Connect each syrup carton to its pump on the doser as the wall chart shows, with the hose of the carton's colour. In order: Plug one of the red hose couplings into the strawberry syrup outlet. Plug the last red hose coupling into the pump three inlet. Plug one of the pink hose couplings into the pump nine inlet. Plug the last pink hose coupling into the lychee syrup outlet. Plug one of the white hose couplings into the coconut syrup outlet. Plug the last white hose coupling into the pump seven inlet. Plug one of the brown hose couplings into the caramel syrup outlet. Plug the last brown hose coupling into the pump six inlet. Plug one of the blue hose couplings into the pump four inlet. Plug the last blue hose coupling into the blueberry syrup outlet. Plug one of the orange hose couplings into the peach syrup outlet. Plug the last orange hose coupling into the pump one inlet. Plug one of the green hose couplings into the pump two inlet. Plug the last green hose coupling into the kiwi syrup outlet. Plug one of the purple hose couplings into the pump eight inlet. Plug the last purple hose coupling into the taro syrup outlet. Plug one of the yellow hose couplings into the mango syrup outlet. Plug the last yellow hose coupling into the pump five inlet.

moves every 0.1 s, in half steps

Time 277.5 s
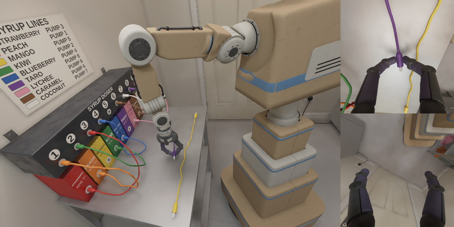C535 R675579489500600500403500475126t500426646i500574647e715485456 L471643375501600506599500487010t500519645i500493646e474517364

L472496496498528499500
L475498498498526499500
L479498499497522501500
L480498497497520501500
L480500497499520502500
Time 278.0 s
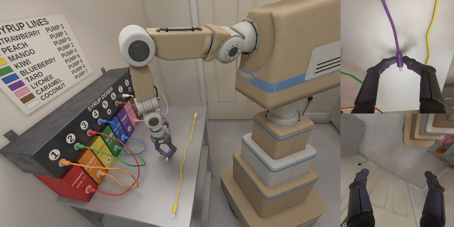C535 R675579489500600500403500475126t500426646i500574647e715485456 L464644374502600504594500465010t500519645i500493646e473518365

L482502498499520502500
L482502498499520502500
L480502497497522501500
L476504496497524501500
L475506498497524501500
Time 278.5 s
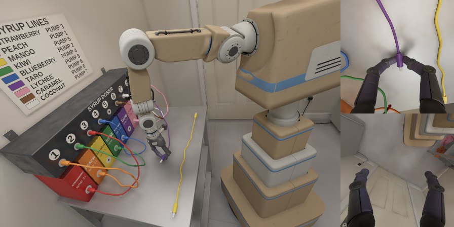C535 R675579489500600500403500475126t500426646i500574647e715485456 L458645374501600502585500447010t500519645i500493646e472520367

L480506497499520502500
L486504497499514502500
L494502498499508502500
hold
hold
